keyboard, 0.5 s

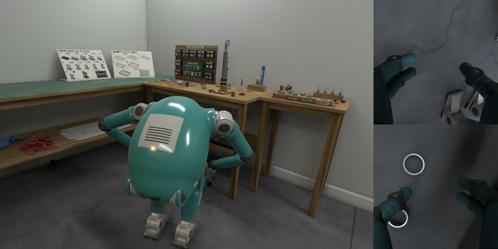R 156 1006 1460, -31 93 17, 24 -10 97, 65, tips 0 -44 146, 12 39 147, -12 38 147. L -276 915 1501, 39 91 -11, 90 -40 -14, 63, tips 0 44 146, 12 -36 147, -12 -36 147. Base. Camera 1074, 1 32 95, 100 -3 0

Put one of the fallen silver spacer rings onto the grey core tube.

R> d4 r1 w39 i7 e17 j9 x16 thumb 0 8 -1 index 0 -7 -1 middle 0 -6 -1 L> d68 f48 w3 i14 e14 l6 x10 thumb 0 -5 0
